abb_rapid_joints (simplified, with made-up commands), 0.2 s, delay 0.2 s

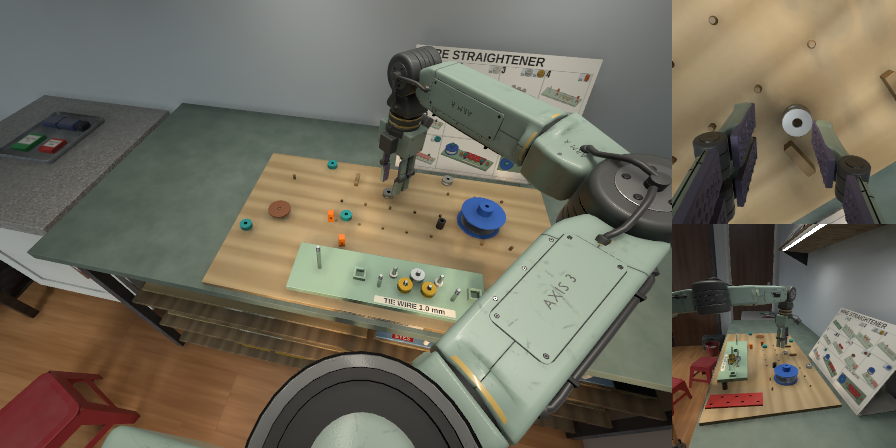R joints 47 102 -90 92 -78 90 85, 770 -3 839, -2 0 -100, 64 77 -1, 40. Torso joints 592. Base. Camera 231 16 1316, 62 13 -77, 21 -98 0
MoveAbsJ [46.7,101.7,-90.4,91.6,-77.6,89.8,84.6], v10, fine, tool0;
g_MoveTo 39.8;
Set_torso [591.7];
Set_base [0.0,0.0,0.0];

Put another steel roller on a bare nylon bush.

MoveAbsJ [44.9,99.7,-92.1,89.5,-80.2,88.1,77.4], v50, fine, tool0;
Set_base [-0.1,-0.3,0.0];
